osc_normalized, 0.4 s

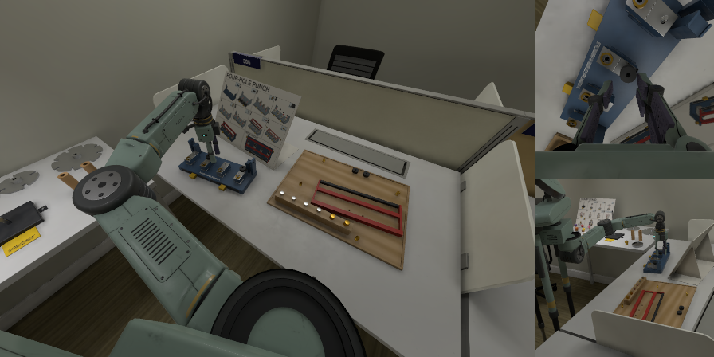R 729 344 75, 0 0 -100, 94 33 0, 38. Base. Head 12 48. Camera 233 16 545, 65 14 -74, 21 -98 0

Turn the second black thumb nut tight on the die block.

[-0.113, 0.212, 0.001, 0.000, 0.000, 0.000, 0.36, 0.000, 0.000, 0.000, 0.000, 0.000]
